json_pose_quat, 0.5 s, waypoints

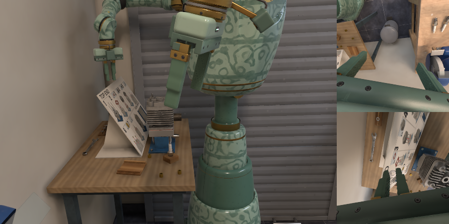R 388 -292 306, 1 -1 -100, -98 19 -1, 15. L 545 388 387, 13 -23 -96, 87 50 0, 110. Base. Camera 814 712 485, -55 -78 -31, -81 59 -4
{"right": {"position": [0.388, -0.292, 0.306], "rotation": [0.001, -0.635, 0.773, -0.005], "gripper": 0.015}, "left": {"position": [0.545, 0.388, 0.387], "rotation": [0.115, 0.497, 0.858, -0.069], "gripper": 0.110}, "base": [0.000, 0.000, 0.000]}

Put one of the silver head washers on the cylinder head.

{"right": {"position": [0.318, -0.178, 0.276], "rotation": [0.001, -0.823, 0.569, -0.001], "gripper": 0.010}, "left": {"position": [0.545, 0.389, 0.387]}}
